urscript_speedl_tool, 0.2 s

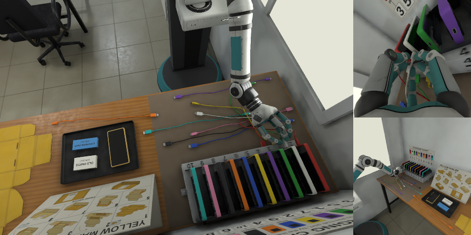R 395 676 196, 57 13 -81, 7 98 20, 27, tips 0 -21 146, 20 -7 147, 12 17 147, -13 17 147, -20 -6 147. Base. Camera 1599, -2 92 39, 100 2 0

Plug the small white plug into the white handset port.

speedl(in_tool([-0.002, 0.002, -0.003, 0.15, 0.28, 0.04]), a=5)
rq_move(227)
set_thumb([0.000, 0.011, 0.000])
set_index([-0.009, 0.006, 0.000])
set_middle([0.000, 0.000, 0.000])
set_ring([0.000, 0.000, 0.000])
set_little([0.005, 0.000, 0.000])
set_base([0.000, 0.000, 0.00])
